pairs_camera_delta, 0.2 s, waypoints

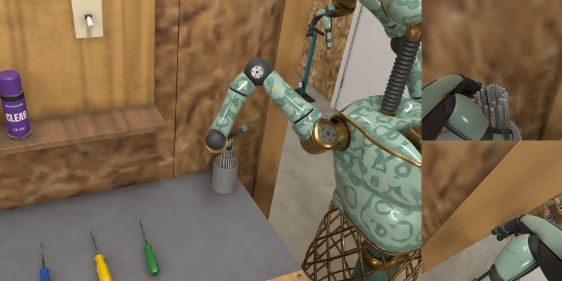R 315 -294 1284, -7 83 56, -38 -54 75, 81, tips 13 -10 103, 18 89 104, 3 90 105. L 55 23 1383, 49 48 73, 53 50 -68, 39, tips 13 -13 105, 17 -64 105, 3 -66 105. Camera 941, 7 -83 -56

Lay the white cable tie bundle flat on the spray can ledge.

R: position x=+0 y=+0 z=+0 | L: position x=+5 y=-23 z=-12 rotation rx=-0.7 ry=-1.3 rz=+0.9 grip=-14 thumb thumb_x=+2 thumb_y=-31 thumb_z=-9 index index_x=-1 index_y=+21 index_z=-6 middle middle_x=+1 middle_y=+13 middle_z=-4
